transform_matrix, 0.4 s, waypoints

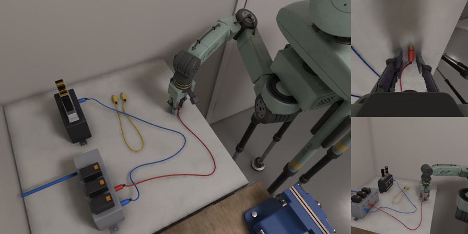R 512 -190 20, 3 -8 -100, -94 -33 0, 34. Base. Camera 804 406 877, -25 -52 -81, -93 35 7
matrix: 0.330 -0.944 0.030 0.512 -0.941 -0.331 -0.076 -0.190 0.081 -0.003 -0.997 0.020; gripper: 0.034
base: 0.000 0.000 0.000

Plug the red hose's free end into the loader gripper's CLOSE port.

matrix: 0.329 -0.944 0.026 0.512 -0.940 -0.330 -0.082 -0.190 0.086 0.002 -0.996 0.018; gripper: 0.000
